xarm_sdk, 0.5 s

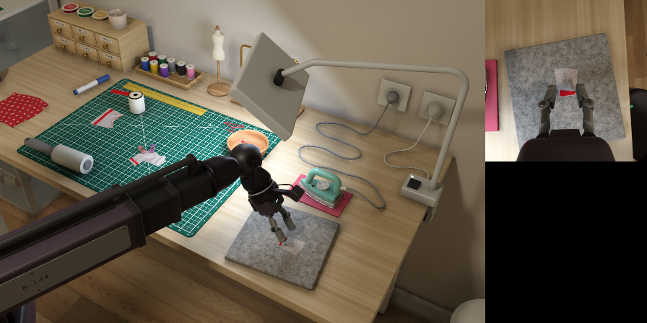R 688 158 49, 40 -40 -83, -71 -71 0, 30. Camera 407 -594 943, 18 74 -65, 97 -23 0
arm.set_servo_cartesian([687.7, 157.7, 49.3, 179.8, -34.3, -44.9])
arm.set_gripper_position(365)

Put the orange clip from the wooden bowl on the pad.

arm.set_servo_cartesian([649.1, 258.9, 60.0, 180.0, -39.6, -45.1])
arm.set_gripper_position(134)
